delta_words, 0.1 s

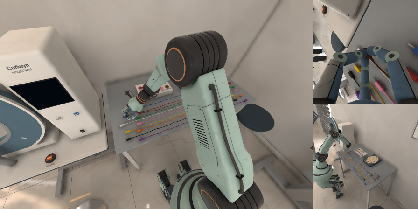R -192 576 361, -66 71 -25, 66 70 27, 4, tips 0 -6 144, 11 4 146, -12 4 146. Base. Head -22 52. Camera 629, 0 79 62, 100 0 0

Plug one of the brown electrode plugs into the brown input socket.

R up 3 away 1 close 4t500509495i481492488m519492488 B500500500
